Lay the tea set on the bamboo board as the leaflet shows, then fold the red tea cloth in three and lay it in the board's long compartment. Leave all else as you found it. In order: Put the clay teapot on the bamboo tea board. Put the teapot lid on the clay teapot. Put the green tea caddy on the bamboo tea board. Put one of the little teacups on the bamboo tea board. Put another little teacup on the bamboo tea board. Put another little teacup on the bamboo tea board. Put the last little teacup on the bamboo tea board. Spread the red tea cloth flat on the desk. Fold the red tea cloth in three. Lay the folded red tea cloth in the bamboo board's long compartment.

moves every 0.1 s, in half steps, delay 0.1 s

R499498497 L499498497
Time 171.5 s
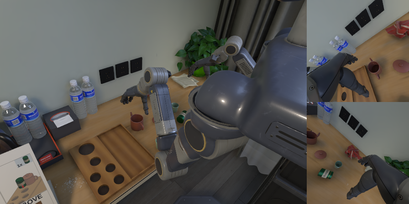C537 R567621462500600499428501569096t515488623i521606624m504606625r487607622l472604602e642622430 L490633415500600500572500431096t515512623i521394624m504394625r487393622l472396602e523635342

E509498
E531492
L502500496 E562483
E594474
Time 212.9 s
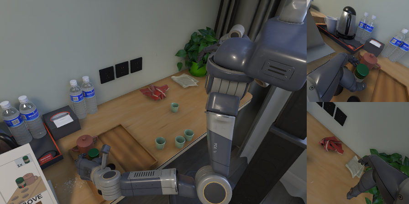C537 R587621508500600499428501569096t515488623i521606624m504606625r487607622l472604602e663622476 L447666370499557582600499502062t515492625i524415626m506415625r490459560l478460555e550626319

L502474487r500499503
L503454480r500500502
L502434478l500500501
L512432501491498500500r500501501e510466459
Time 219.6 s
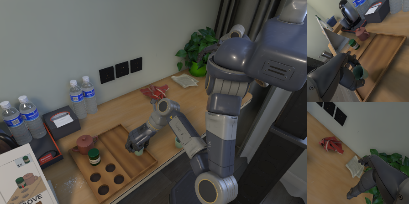C537 R587621508500600499428501569096t515488623i521606624m504606625r487607622l472604602e663622476 L493661380501600500596499528037t515481624i524429625m506429625r490459557l478459552e552625317

L411498439r499499499e487494493
L411500439e478492493
L411500439e470488491
L417500442e465486489
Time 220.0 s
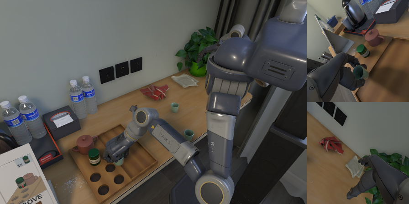C537 R587621508500600499428501569096t515488623i521606624m504606625r487607622l472604602e663622476 L470661365501600500596499528037t515481624i524429625m506429625r490457556l478458551e549624316

L425502449e465484489
L443508460e471486493
L464512474
L485512488
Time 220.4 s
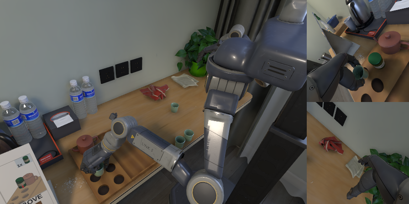C537 R587621508500600499428501569096t515488623i521606624m504606625r487607622l472604602e663621476 L454661354501600500596499528037t515481624i524429625m506429625r489457556l478458551e542620313

L495506496
hold
hold
hold
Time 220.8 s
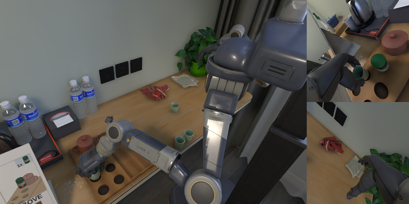C537 R587621508500600499428501569096t515488623i521606624m504606625r487607622l472604602e663622476 L451663352500600500596500528037t515481624i524429625m506429625r489457556l478458551e541620313

hold
L502508499
L503518501
L503522501
L500522500
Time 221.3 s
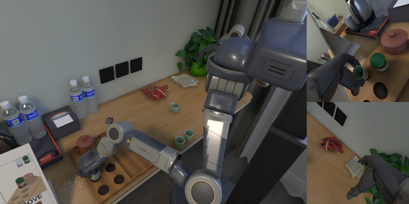C537 R587621508500600499428501569096t515488623i521606624m504606625r487607622l472604602e663622476 L452665352500600500596500528037t515481624i524429625m506429625r489457556l478458551e542621314

hold
L502502499
hold
hold
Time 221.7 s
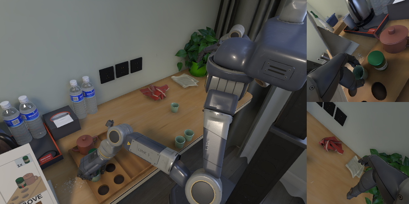C537 R587621508500600499428501569096t515488623i521606624m504606625r487607622l472604602e663621476 L451668352500600500596500528037t515481624i524429625m506429625r489457556l478458551e542621315

L502500499t500485497i499508498m500507498
Lt500499500i500501500m500501500
Lt500501500i500498500m500499500
Lt500502500i500497500m500497500
Lt500503500i500496500m500496500
Lt500507500i500493500m500491500r500501502l500501501
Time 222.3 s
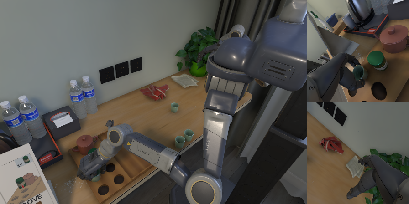C537 R587621508500600499428501569096t515488623i521606624m504606625r487607622l472604602e663622476 L451668352500600500596500528043t515484624i524426625m506427625r489457556l478458551e542621315

Lt500509500i500490500m500489500r501503503l501502505
Lt500506500r500502506l500501503
Ll501502504
Lr500500503l501502503
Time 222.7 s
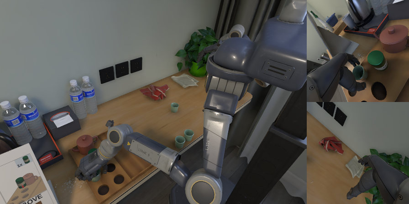C537 R587621508500600499428501569096t515488623i521606624m504606625r487607622l472604602e663622476 L451668352500600500596500528060t515492625i524416625m506416625r490460560l478460555e542622315

L502490499r500500502l501501503
L502474499t500499500r500500502
L502454504r500500502l500500502
L505436513500502500500r500500502
